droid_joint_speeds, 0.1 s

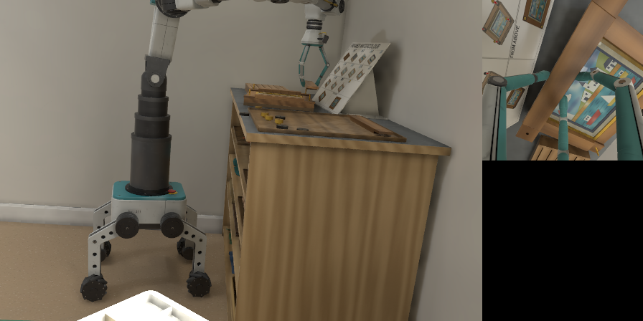R joints 107 44 -103 90 -83 85 61, 580 -184 892, 0 0 -100, -96 29 0, 47, tips 0 -31 200, 24 16 199, -25 16 199. Torso joints 273. Base. Camera -105 -1951 1016, 24 94 -23, 97 -22 8

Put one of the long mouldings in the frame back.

[-0.03, -0.03, 0.00, 0.00, -0.02, -0.03, 0.04, 0.81, 0.000, 0.000, 0.000, 0.000, 0.000, 0.000, 0.000, 0.000, 0.000, 0.000, 0.000, 0.000, 0.00]
